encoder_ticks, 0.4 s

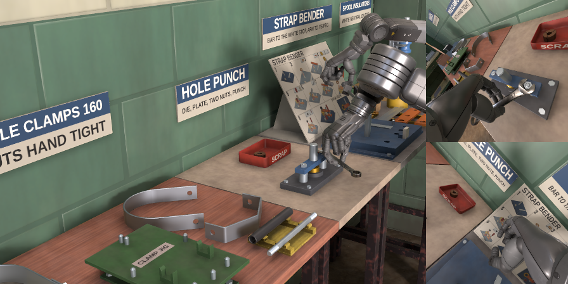R joints 142 58 -113 104 -91 72 -135, 529 -290 193, 0 0 -100, 100 0 0, 13, tips 17 27 106, 17 67 108, 6 44 74, -9 40 66, -21 39 59. L joints 129 14 -112 108 87 -92 130, 470 54 71, -2 -1 -100, -75 -66 2, 12, tips 15 -28 125, 23 -54 124, 6 -55 124, -10 -43 56, -22 -42 51. Torso joints 190. Base. Camera 250 1432 606, 37 -87 -33, -92 -38 -4
3666,2714,758,3235,1011,2865,517,13,17,27,106,17,67,108,6,44,74,-9,40,66,-21,39,59,3516,2203,771,3277,3038,1006,3531,12,15,-28,125,23,-54,124,6,-55,124,-10,-43,56,-22,-42,51,190,0,0,2048

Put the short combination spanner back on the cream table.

3665,2712,758,3234,1011,2865,517,12,17,27,106,17,67,108,6,44,73,-9,40,65,-21,39,59,3516,2226,768,3287,3011,1027,3492,0,16,-52,117,22,-48,121,6,-52,123,-10,-43,56,-21,-41,52,190,0,0,2048
